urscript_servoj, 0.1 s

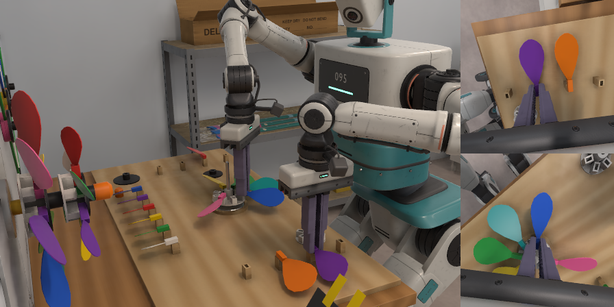R joints 123 1 -122 88 -52 65 115, 431 22 64, 0 0 -100, 73 69 0, 8. L joints 91 66 -85 112 -85 93 -44, 414 299 51, -1 -6 -100, 100 -1 -1, 8. Torso joints 212. Base. Camera 884 1029 533, -37 -87 -33, -91 40 -4
servoj([2.1513, 0.0157, -2.1345, 1.5368, -0.9029, 1.1399, 2.0078]) # right
rq_move(240) # right
servoj([1.5877, 1.1494, -1.4835, 1.9522, -1.4803, 1.6272, -0.7754]) # left
rq_move(238) # left
set_torso([0.212])
set_base([0.000, 0.000, 0.0000])

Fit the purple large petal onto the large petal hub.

servoj([1.5878, 1.1503, -1.4830, 1.9519, -1.4797, 1.6263, -0.7757]) # left
rq_move(239) # left
set_base([0.000, 0.000, -0.0003])
